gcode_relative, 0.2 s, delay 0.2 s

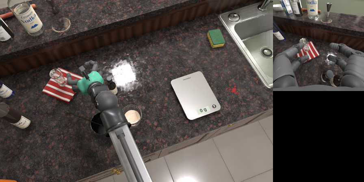R 1198 153 209, 85 27 -45, 32 -95 4, 66, tips 18 -46 146, 18 35 136, -18 33 135, -18 -36 138. Camera 709 58 952, 40 -11 -91, -33 -94 -4

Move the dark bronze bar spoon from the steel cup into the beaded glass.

G91 G1 X-38.6 Y-12.3 Z3.2 A0.5 B-0.2 C8.2 S45.2
M100 (thumb) 0.0 6.6 -4.0
M100 (index) 0.0 -2.9 -1.0
M100 (middle) 0.0 -1.5 -0.1
M100 (ring) 0.0 2.9 -2.0
